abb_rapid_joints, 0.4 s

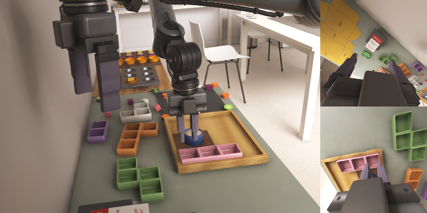R joints 6 21 -80 87 -20 -61 24, 143 -8 95, 2 8 -100, 96 -27 0, 23. L joints -1 12 -24 114 25 -108 13, 393 186 337, 5 4 -100, 22 -98 -3, 94. Torso joints 753. Base. Camera 462 658 517, -32 -86 -41, -93 37 -7
T_ROB_R: MoveAbsJ [6.5,20.7,-79.7,86.6,-19.7,-60.8,24.2], vmax, fine, tool0;
T_ROB_R: g_MoveTo 23.3;
T_ROB_L: MoveAbsJ [-1.2,12.5,-24.1,114.0,25.4,-107.9,13.2], vmax, fine, tool0;
T_ROB_L: g_MoveTo 94.0;
Set_torso [753.2];
Set_base [0.0,0.0,0.0];

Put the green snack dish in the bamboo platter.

T_ROB_R: MoveAbsJ [10.1,13.7,-66.9,77.7,-34.6,-63.1,24.6], vmax, fine, tool0;
T_ROB_R: g_MoveTo 23.4;
T_ROB_L: MoveAbsJ [-1.1,12.5,-24.1,114.1,25.4,-108.0,13.2], vmax, fine, tool0;
Set_base [-0.2,-0.1,0.0];
